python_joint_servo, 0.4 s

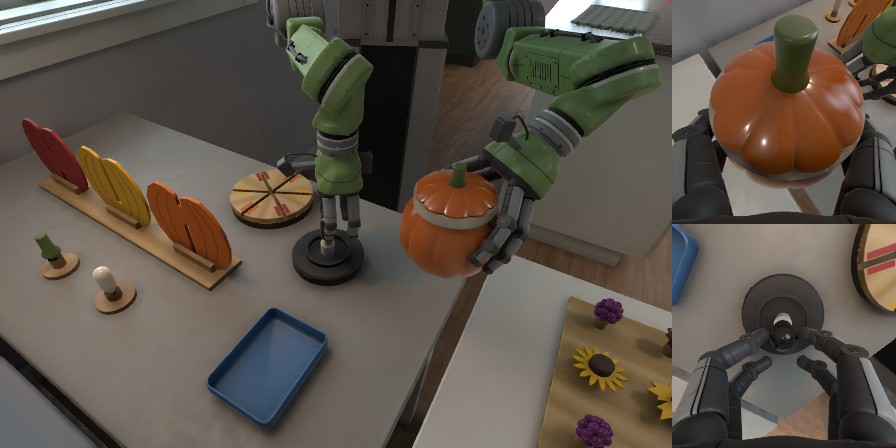R joints -19 -22 50 69 139 120 -35, 419 -80 85, 0 0 -100, -97 -24 0, 31, tips 19 -23 147, 18 24 147, -18 23 146, -18 -23 147. L joints 8 -17 41 79 75 -106 55, 510 90 172, 29 -63 -72, -90 -43 0, 122, tips 19 70 147, 18 -69 147, -18 -67 147, -18 68 147. Torso joints 797. Base. Camera 923 -36 528, -75 -7 -66, -9 100 0
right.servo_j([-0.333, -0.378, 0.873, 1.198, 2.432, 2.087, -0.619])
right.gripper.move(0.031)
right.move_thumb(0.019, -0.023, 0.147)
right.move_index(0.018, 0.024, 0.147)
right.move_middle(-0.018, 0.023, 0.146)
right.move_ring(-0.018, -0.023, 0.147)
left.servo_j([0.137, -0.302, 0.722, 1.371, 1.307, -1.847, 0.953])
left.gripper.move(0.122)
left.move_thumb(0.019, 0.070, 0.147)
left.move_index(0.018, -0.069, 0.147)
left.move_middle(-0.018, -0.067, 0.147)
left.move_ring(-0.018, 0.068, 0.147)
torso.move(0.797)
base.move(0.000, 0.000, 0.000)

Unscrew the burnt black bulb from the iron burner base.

right.servo_j([-0.311, -0.277, 0.750, 1.247, 2.407, 2.132, 0.241])
right.gripper.move(0.032)
right.move_thumb(0.019, -0.024, 0.147)
left.servo_j([0.139, -0.305, 0.725, 1.374, 1.311, -1.851, 0.955])
left.gripper.move(0.108)
left.move_thumb(0.016, 0.051, 0.151)
left.move_index(0.020, -0.021, 0.148)
left.move_middle(-0.016, -0.029, 0.149)
left.move_ring(-0.016, 0.023, 0.149)
